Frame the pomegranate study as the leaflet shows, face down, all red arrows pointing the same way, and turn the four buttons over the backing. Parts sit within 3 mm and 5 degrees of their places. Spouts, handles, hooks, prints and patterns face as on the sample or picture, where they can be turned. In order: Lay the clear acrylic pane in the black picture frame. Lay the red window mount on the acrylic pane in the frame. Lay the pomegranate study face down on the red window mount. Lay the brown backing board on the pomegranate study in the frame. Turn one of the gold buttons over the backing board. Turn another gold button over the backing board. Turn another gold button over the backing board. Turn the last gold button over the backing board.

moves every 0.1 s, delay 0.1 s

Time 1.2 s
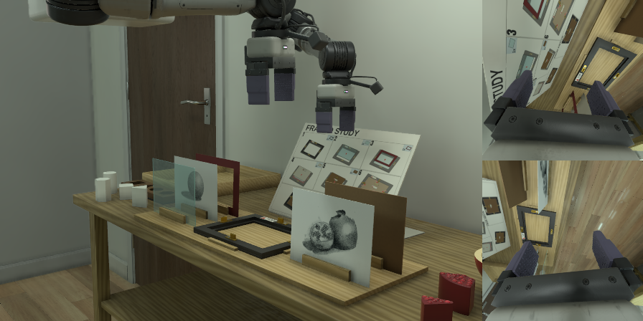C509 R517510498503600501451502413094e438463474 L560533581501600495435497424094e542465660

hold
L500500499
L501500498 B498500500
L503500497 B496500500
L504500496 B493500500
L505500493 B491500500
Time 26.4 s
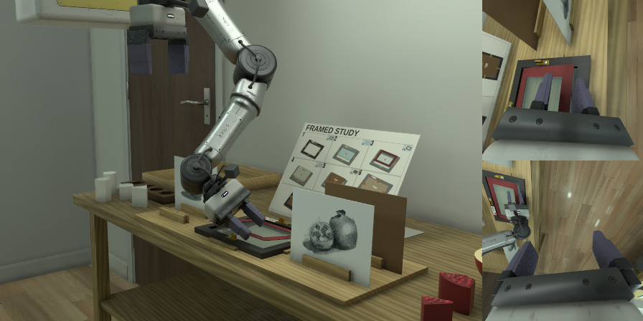C509 R467497492503600501451502413094e387457472 L510581532573559464433550445036e510496595

L496500497
L497500498
hold
hold
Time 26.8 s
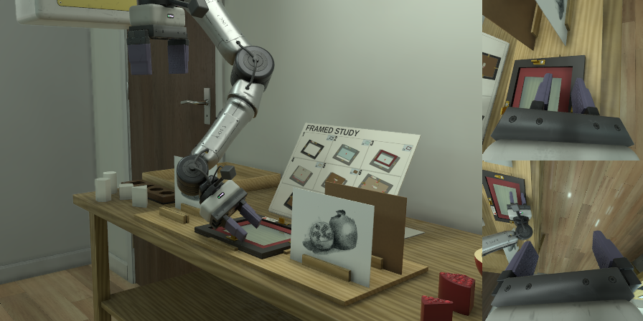C509 R467497492503600501451502413094e387457472 L508581531573559464433550445036e509496595

hold
L500496500
L500491500e507494498
L500483499500500501500
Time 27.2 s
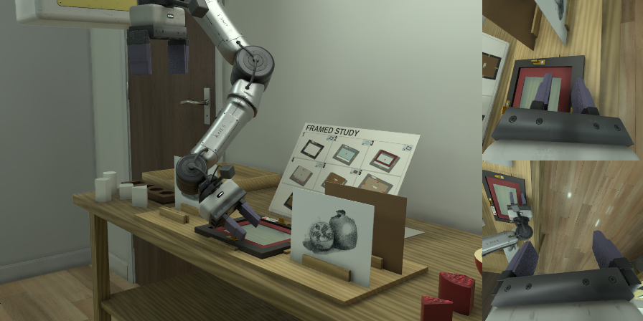C509 R467497492503600501451502413094e387457472 L508579531573559464433550445036e510495594

L501475498499500501497
L502466496497500503500
L504461493495500505500
L510459486493499507500
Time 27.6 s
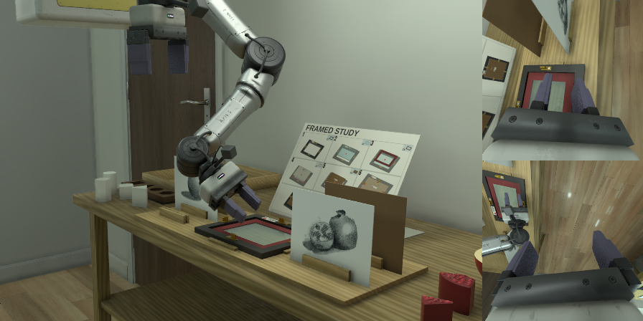C509 R467497492503600501451502413094e387457472 L509566530570561462430545444036e518488596

L516460480492499508500
L523464473492500508500
L530468470492500507500
L535472466493500507500e515476496
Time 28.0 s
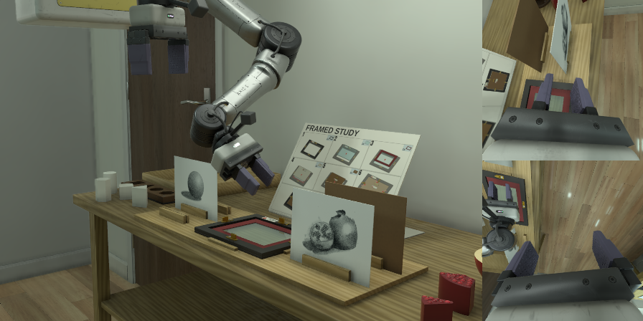C509 R467497492503600501451502413094e387457472 L518551520563563455427530439033e527479598

L537476464493500507500
L539481462493500507497
L539487463493500507500
L540492462493500507500
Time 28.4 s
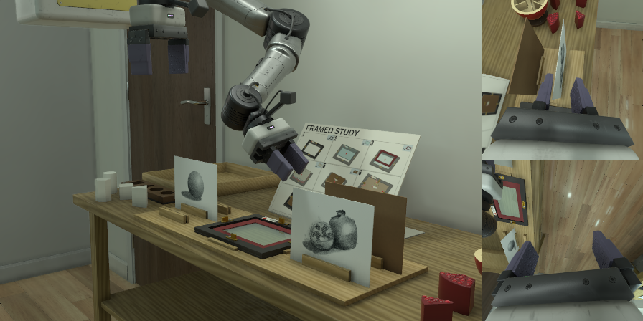C509 R467497492503600501451502413094e387457472 L534543504557565449425516436033e530472595

L539497463493500507500
L536501465494500506500
L531505470495501505500
L522508477496501504500
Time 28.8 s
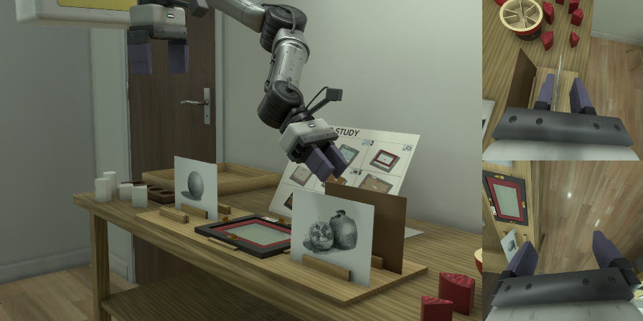C509 R467497492503600501451502413094e387457472 L549543490551565443424504436030e526471586

L515511486497500503500
L507511494
L502509498
hold
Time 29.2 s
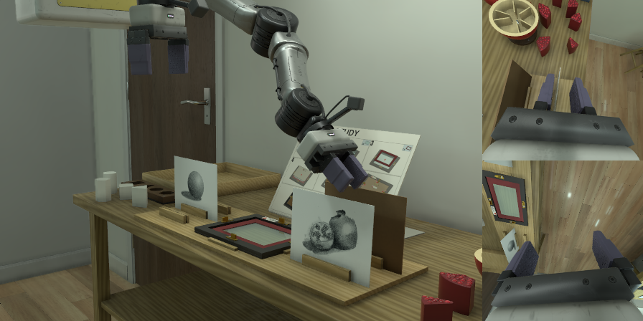C509 R467497492503600501451502413094e387457472 L554546486549565441423500436030e521473582

L499502500
hold
hold
L500504500
L500508500
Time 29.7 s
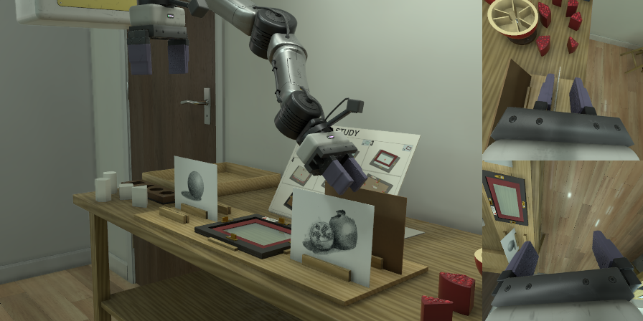C509 R467497492503600501451502413094e387457472 L553547486549564441423500436030e521474581

L499514500
L500518500500500500486
L500516500
L500510500500500500470
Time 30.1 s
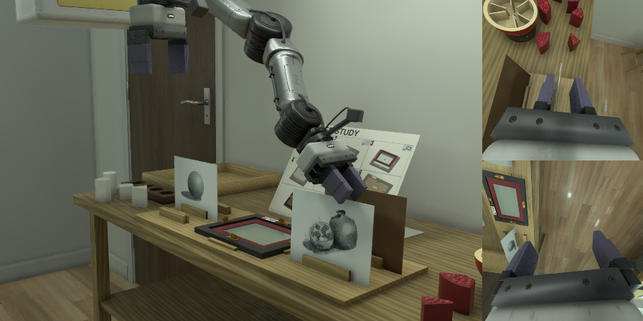C509 R467497492503600501451502413094e387457472 L553553486549564441423500436030e516478579

hold
hold
L500500500
hold
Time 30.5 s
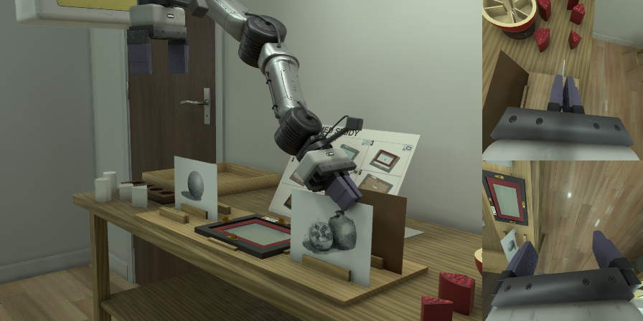C509 R467497492503600501451502413094e387457472 L553555486549565441423500436001e515478578

hold
L500499500
L500496500
L500492500
L501484500
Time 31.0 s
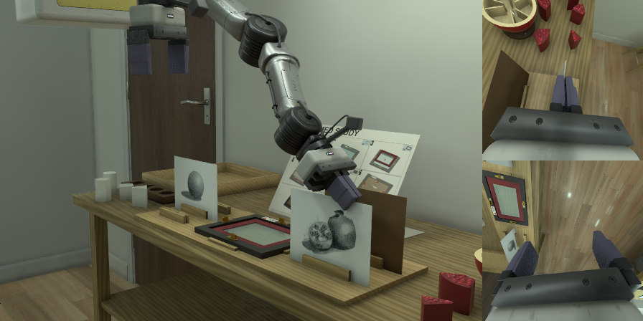C509 R467497492503600501451502413094e387457472 L553554486549565441423500436001e516477579

L500478501
L498473505500499500500
L494474511500496500500
L488481523500491500500e521490522
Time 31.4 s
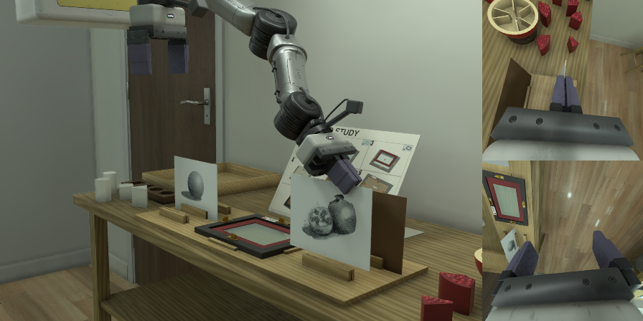C509 R467497492503600501451502413094e387457472 L553544487550564442424500435001e525472585

L482488534500485500500
L478495546501477499500
L477499553501470499500
L476501558502465499500
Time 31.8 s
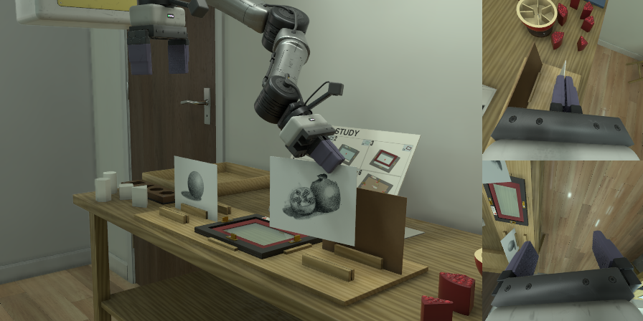C509 R467497492503600501451502413094e387457472 L545540503563564457443501418001e530473595

L477502561503460499500
L476502561505457500500
L475502559506456500500e487519502
L476502553507458501500e486518500
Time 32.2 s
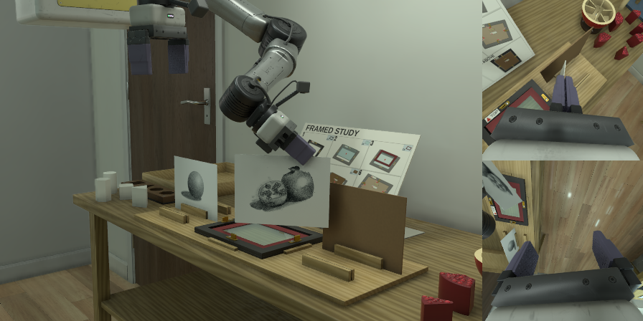C509 R467497492503600501451502413094e387457472 L535540528576565501496506400001e526481599

L479503547507459502500e490511497
L484504537507463503500e500491486
L489503528507467503500e507477479
L492502523507467504500e506477481
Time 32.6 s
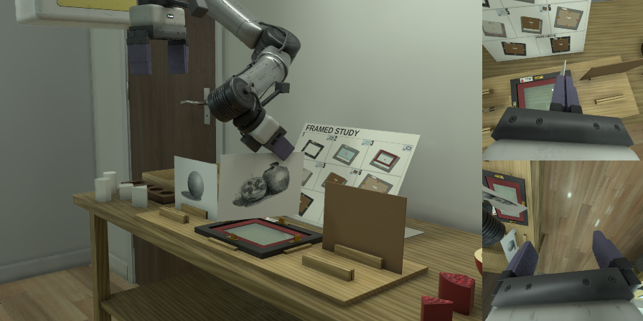C509 R467497492503600501451502413094e387457472 L527541545561565545548515413001e526479594

L492505522507465507500e503485487
L491507522506462509500e503488491
L491508521506460510500e505489495
L491508520505459512500e507489500
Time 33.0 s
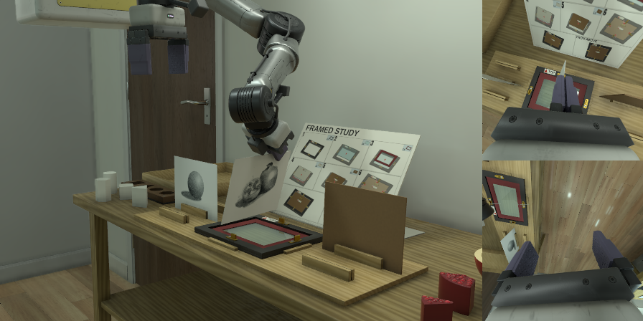C509 R467497492503600501451502413094e387457472 L523543555524564573581528449001e527473591

L490510520503459514500e509493508
L488510520501459515500e510500520
L486511519499461515500
L484511518497462515500
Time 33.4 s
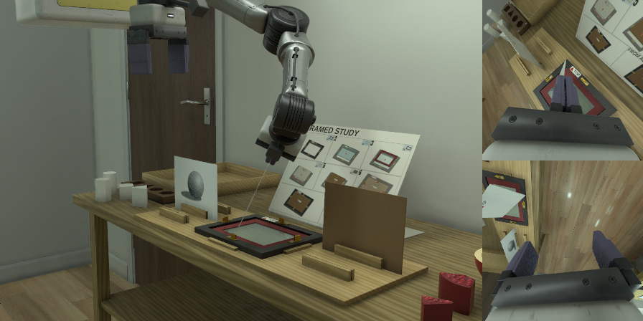C509 R467497492503600501451502413094e387457472 L519546563467560573588547502001e531473598

L483512518495463515500
L484513516494465515500
L486514513494471512500
L489516508494478509500
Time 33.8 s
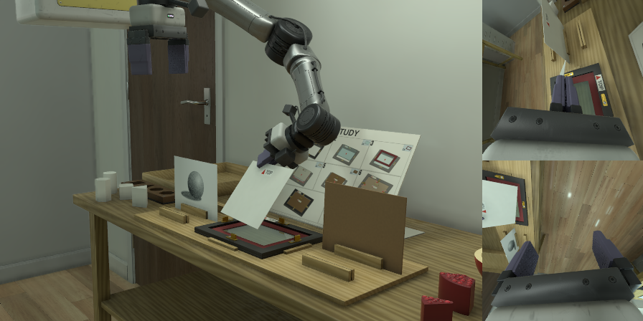C509 R467497492503600501451502413094e387457472 L512552570425552541566565538001e532479617

L493515505496488505500
L497514502498494502500
L499510500
L499507500
